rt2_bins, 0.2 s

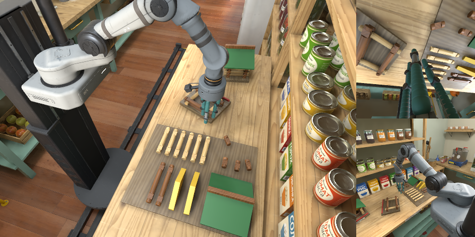R 597 138 91, 0 1 -100, 85 -53 0, 38. Base. Camera 668 -496 814, -20 61 -76, 95 30 -1

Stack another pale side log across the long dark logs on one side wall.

0 133 101 124 128 128 101 180 128 128 128
